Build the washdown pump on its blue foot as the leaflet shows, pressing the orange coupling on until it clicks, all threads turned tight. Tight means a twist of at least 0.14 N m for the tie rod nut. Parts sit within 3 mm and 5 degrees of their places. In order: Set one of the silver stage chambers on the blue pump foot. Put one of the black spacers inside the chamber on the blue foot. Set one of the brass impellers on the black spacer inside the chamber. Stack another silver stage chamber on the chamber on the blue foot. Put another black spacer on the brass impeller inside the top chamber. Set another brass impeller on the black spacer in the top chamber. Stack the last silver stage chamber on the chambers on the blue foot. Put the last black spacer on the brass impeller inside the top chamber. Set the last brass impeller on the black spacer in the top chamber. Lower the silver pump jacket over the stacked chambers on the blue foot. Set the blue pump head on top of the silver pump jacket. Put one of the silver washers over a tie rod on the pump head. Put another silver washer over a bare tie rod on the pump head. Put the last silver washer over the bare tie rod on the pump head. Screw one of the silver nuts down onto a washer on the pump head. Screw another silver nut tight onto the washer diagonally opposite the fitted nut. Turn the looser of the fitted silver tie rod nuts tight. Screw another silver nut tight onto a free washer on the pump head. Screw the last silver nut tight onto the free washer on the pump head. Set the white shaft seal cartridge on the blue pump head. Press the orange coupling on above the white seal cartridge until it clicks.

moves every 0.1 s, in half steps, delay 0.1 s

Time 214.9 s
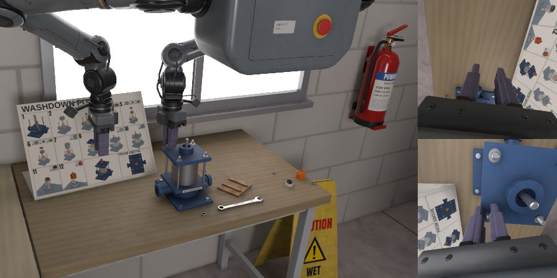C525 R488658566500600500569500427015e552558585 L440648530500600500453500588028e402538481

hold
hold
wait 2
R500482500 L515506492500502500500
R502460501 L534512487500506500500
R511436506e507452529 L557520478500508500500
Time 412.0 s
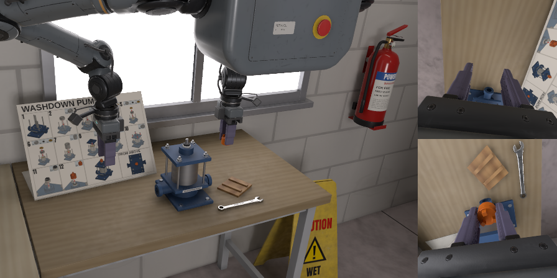C525 R529650570500600500538500408030e591553598 L446648519500600500453500588050e402543472

R411458466500510500500e391458505
R412460469500512500500e390450498
R415468468500510500500e395452489
R420478471500506500500e410468481
R445498480
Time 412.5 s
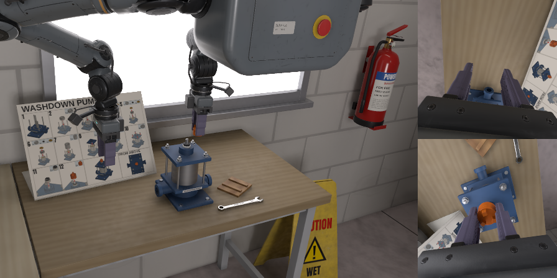C525 R505641561500600500530500405030e562542596 L446649519500600500453500588050e402543472

R472514489
R490514497
hold
hold
hold
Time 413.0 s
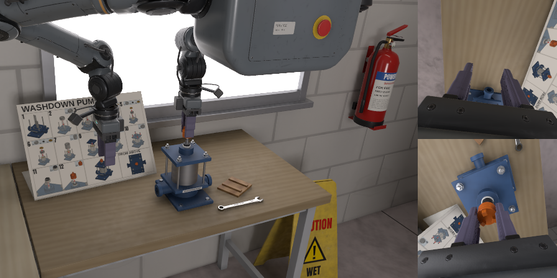C525 R501643560500600500530500405030e558544594 L446648519500600500453500588050e402543472

R501508498
R501516498
R500516500
R500514500
R500512500
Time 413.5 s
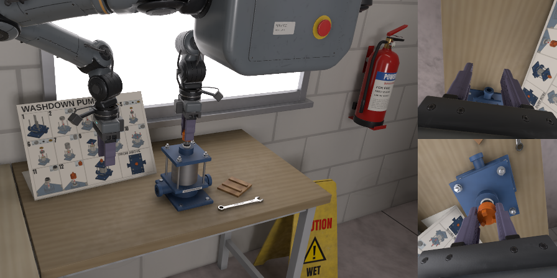C525 R501646560500600500530500405030e558546594 L446648519500600500453500588050e402543471

R500514500
R500518500
R500520500
R500520500
R500526500
